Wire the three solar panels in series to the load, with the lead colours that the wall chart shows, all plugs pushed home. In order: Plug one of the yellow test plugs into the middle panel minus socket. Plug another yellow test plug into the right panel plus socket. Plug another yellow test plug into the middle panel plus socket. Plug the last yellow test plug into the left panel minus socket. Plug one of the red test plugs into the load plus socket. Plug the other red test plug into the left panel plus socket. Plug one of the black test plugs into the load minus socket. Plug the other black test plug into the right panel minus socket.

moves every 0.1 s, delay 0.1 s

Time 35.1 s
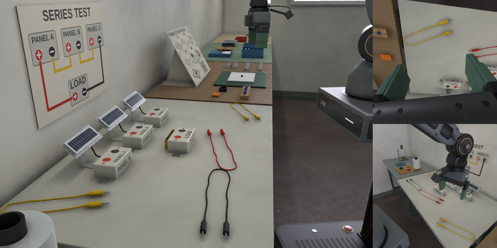C521 R562539547499600500506500400094e632455515

hold
B500500503
B500500510
B501500521
B501500532
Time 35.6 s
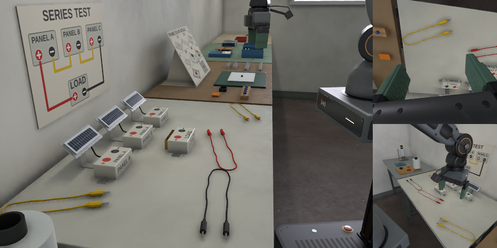C521 R561539545499600500509500400094e632455514

B501500542
R500500499 B501500550
B502500559
B502500565
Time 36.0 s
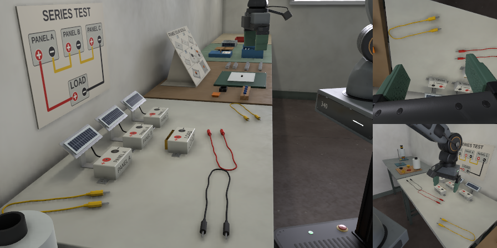C521 R557539530499600500523500403094e631455510

B502500571
B502500577
R500500499 B502500581
B502500584
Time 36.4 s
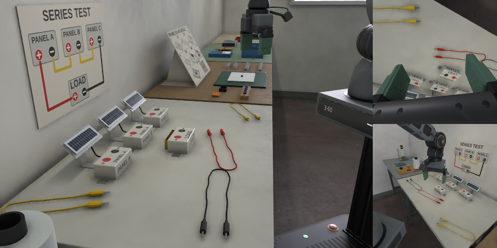C521 R554539507499600500543500410094e631455503

B502500584
B503500584
B503500584
B502500580
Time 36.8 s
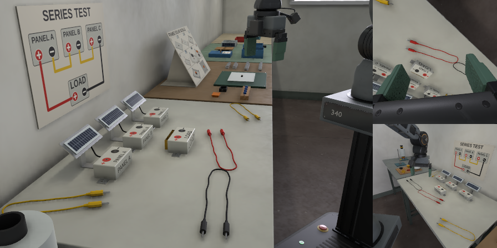C521 R556539481499600500564500423094e632455495

B502500576
B502500570
B502500564
B501500556
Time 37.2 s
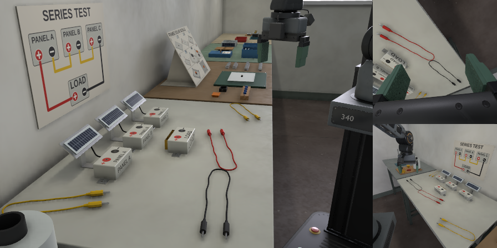C521 R563539459499600500578500438094e635455490

B501500547
B501500538
R499500501 B501500528
B501500517
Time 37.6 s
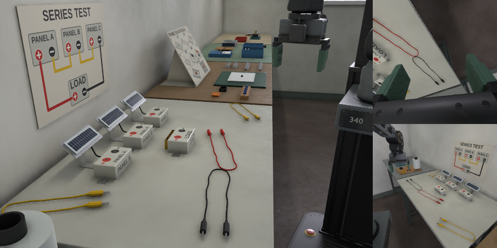C521 R570539448499600500585501447094e637455487

hold
B505500494
B514500481
B524499467
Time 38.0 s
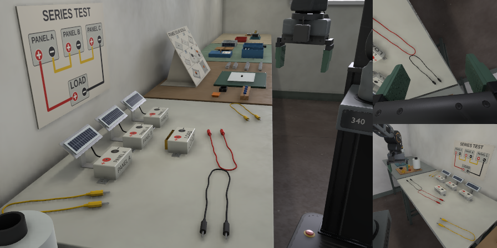C521 R568539448499600499585501447094e635455485

R498501499 B534499455
R499500501 B542498444
B548497437
R499500500 B554496428
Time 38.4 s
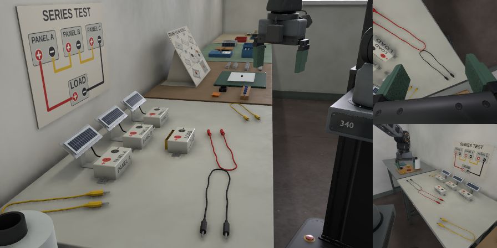C521 R550539449499600500575501434094e623455475

B559496424
B560496423
R500500501 B560496421
B559496422
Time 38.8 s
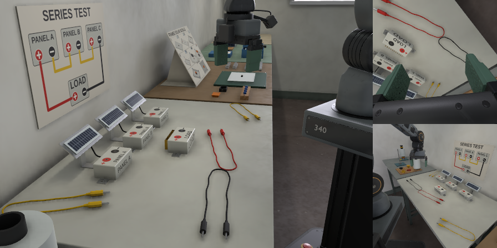C521 R525539455499600500559500419094e601455465

B556496427
B551497435
B543497444
B536498454
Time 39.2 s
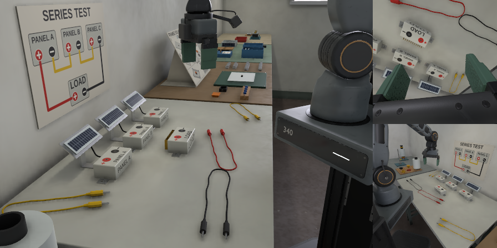C521 R504540465499600500542500409094e581455459

B528498464
R500500499 B518499479
B507499491
R502499499
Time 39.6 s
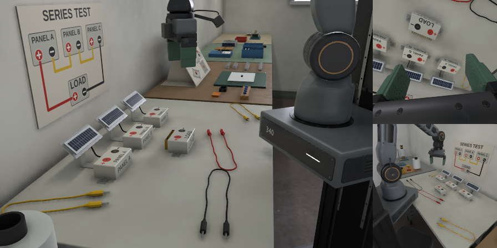C521 R496540469499600500535500406094e573455458

hold
hold
hold
R509507510499505497460 B500500500
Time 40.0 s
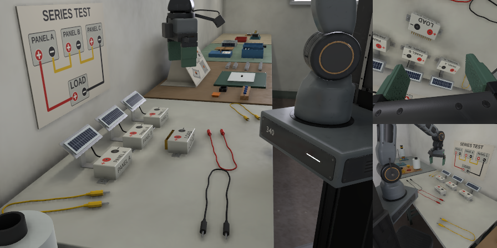C521 R497539469499600500535500406094e574455458

R520516521498510493460
R530524533496518487460
R536528539495525482500
R539531541493529479460
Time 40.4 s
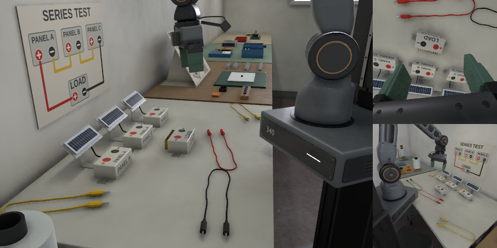C521 R508548481515599493511491401080e569456462

R538530539492530478460
R536529537492531478460
R535528536491531478468
R534527536490531479500
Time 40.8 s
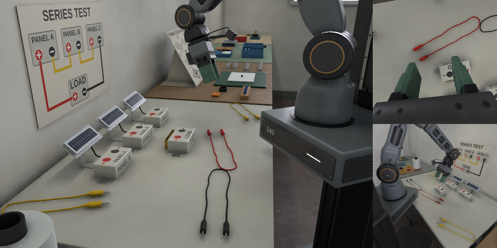C521 R523560497536588470464483408044e559463477

R535528536490532479500
R534530537489531480500
R534531538489531481500
R534531539489530483500
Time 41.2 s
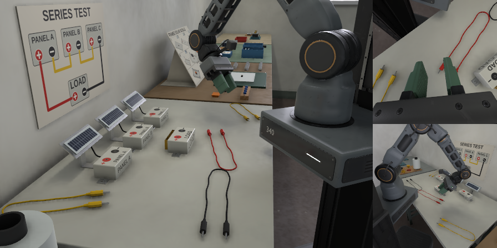C521 R537573513539569439423487437030e554476499

R534532540490529485500
R533534539491526487500
R531534537493522490500
R524529529496516494500
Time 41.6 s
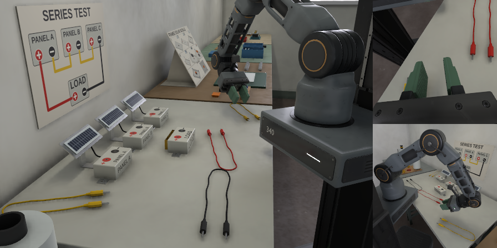C521 R550586529523553419404498472030e561496520

R517523521499510497500
R508513511
R502505504501501500500
hold
